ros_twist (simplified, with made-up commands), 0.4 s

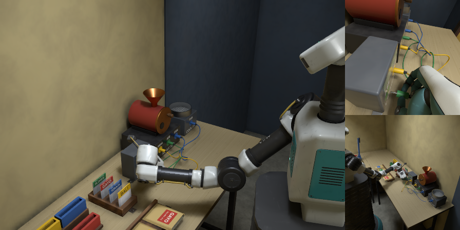R 598 -269 859, 44 -13 -89, -46 -88 -10, 2, tips 18 34 107, 19 57 107, 7 45 63, -10 42 56, -22 42 51. Base. Camera 224 895 1782, 19 -86 -47, -98 -22 0

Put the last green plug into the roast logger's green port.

twist: {linear: {x: 0.018, y: 0.000, z: 0.000}, angular: {x: 0.00, y: 0.00, z: 0.00}}
gripper: {position: 0.000}
thumb: {thumb_x: 0.000, thumb_y: 0.000, thumb_z: 0.000}
index: {index_x: 0.000, index_y: 0.000, index_z: 0.000}
middle: {middle_x: 0.000, middle_y: 0.000, middle_z: 0.000}
ring: {ring_x: 0.000, ring_y: 0.000, ring_z: 0.000}
little: {little_x: 0.000, little_y: 0.000, little_z: 0.000}
cmd_vel: {linear: {x: 0.000, y: 0.000}, angular: {z: 0.000}}
